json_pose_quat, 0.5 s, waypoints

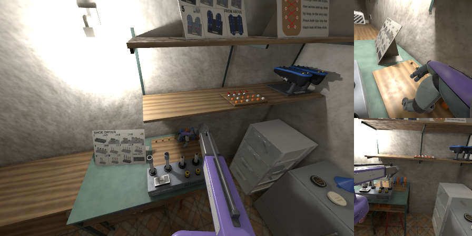R 701 156 169, -29 31 -90, 68 73 4, 54, tips 15 13 122, 24 82 123, 6 82 123, -9 31 78, -19 32 70. Base. Camera 43 174 922, 80 2 -60, 3 -100 0
{"arm": {"position": [0.701, 0.156, 0.169], "rotation": [0.196, -0.354, -0.910, -0.095], "gripper": 0.054, "thumb": [0.015, 0.013, 0.122], "index": [0.024, 0.082, 0.123], "middle": [0.006, 0.082, 0.123], "ring": [-0.009, 0.031, 0.078], "little": [-0.019, 0.032, 0.070]}, "base": [0.000, 0.000, 0.000]}

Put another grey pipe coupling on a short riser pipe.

{"arm": {"position": [0.803, 0.103, 0.073], "rotation": [0.192, -0.437, -0.873, -0.101], "little": [-0.018, 0.032, 0.071]}}
